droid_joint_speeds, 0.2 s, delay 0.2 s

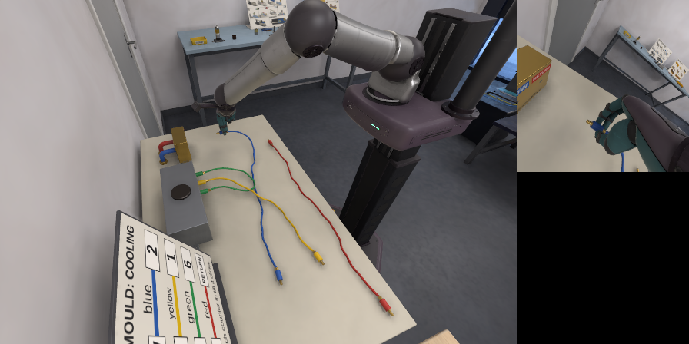R joints -8 71 -45 86 10 29 79, 528 -299 83, 0 0 -100, -13 -99 0, 8, tips 15 37 123, 23 61 125, 6 59 124, -10 42 56, -22 42 50. Torso joints 867. Base. Camera 673 516 648, -24 -67 -70, -94 35 -1

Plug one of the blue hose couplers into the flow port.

[0.00, 0.01, 0.00, -0.01, 0.00, 0.00, 0.00, 1.00, 0.000, 0.000, 0.000, 0.000, 0.000, 0.000, 0.000, 0.000, 0.000, 0.000, 0.000, 0.000, 0.000, 0.000, 0.000, 0.000, 0.000, 0.000, 0.00]
